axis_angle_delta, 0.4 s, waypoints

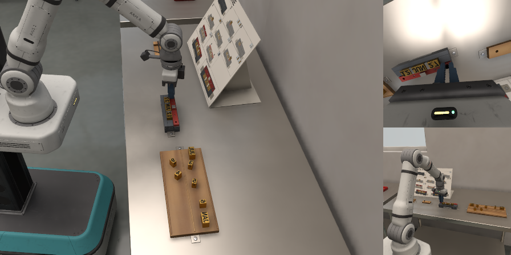R 549 47 45, 0 0 -100, 3 100 0, 9. Base. Camera 663 -1051 955, -3 72 -70, 100 6 3

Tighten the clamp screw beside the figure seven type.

position: 0.0 0.0 0.0; rotation: 0.00 0.00 -1.00 49.9; gripper: 0.0
base: 0.0 0.0 0.0
